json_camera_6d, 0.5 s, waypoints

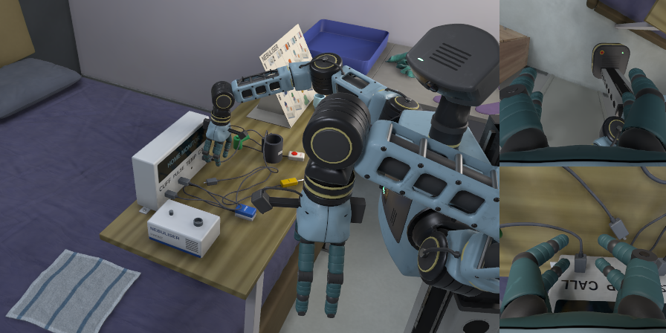R -106 -33 1531, -12 79 61, -37 53 -76, 36, tips 19 -25 131, 19 27 131, -19 26 131, -19 -27 131. L 89 139 663, -4 81 58, 6 -58 81, 112, tips 19 66 131, 19 -66 131, -19 -66 131, -19 66 131. Base. Camera 932, 4 -81 -58
{"right": {"position": [-0.106, -0.033, 1.531], "rotation": [0.923, 0.316, -0.221, -0.365, 0.533, -0.764], "gripper": 0.036, "thumb": [0.019, -0.025, 0.131], "index": [0.019, 0.027, 0.131], "middle": [-0.019, 0.026, 0.131], "ring": [-0.019, -0.027, 0.131]}, "left": {"position": [0.089, 0.139, 0.663], "rotation": [-0.997, -0.067, 0.025, 0.059, -0.580, 0.813], "gripper": 0.112, "thumb": [0.019, 0.066, 0.131], "index": [0.019, -0.066, 0.131], "middle": [-0.019, -0.066, 0.131], "ring": [-0.019, 0.066, 0.131]}, "base": [0.000, 0.000, 0.000]}

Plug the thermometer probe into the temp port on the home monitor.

{"right": {"position": [-0.095, -0.020, 1.502], "rotation": [0.998, 0.049, 0.026, -0.007, 0.587, -0.810], "gripper": 0.023, "thumb": [0.019, -0.022, 0.131], "index": [0.019, 0.022, 0.131], "middle": [-0.019, 0.022, 0.131], "ring": [-0.019, -0.022, 0.131]}, "left": {"position": [0.089, 0.139, 0.663], "rotation": [-0.997, -0.068, 0.025, 0.060, -0.581, 0.812], "gripper": 0.112, "thumb": [0.019, 0.066, 0.131], "index": [0.019, -0.066, 0.131], "middle": [-0.019, -0.066, 0.131], "ring": [-0.019, 0.066, 0.131]}, "base": [0.000, 0.000, 0.000]}
